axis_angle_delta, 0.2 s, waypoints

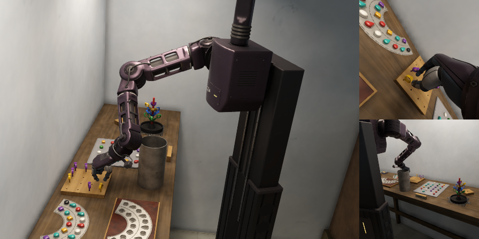R 492 -48 925, -4 -21 -98, 99 -17 0, 6, tips 12 26 104, 13 52 106, 5 37 63, -8 33 55, -18 33 50. Base. Camera 683 1199 1740, -32 -86 -41, -95 31 10

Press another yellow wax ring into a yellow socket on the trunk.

position: -0.1 0.0 -0.1; gripper: 0.7; thumb: 0.0 -0.1 0.0; index: 0.0 0.1 -0.1; middle: 0.0 0.0 -0.1; ring: 0.0 0.0 0.0; little: 0.0 0.0 0.0
base: 0.0 0.0 0.0
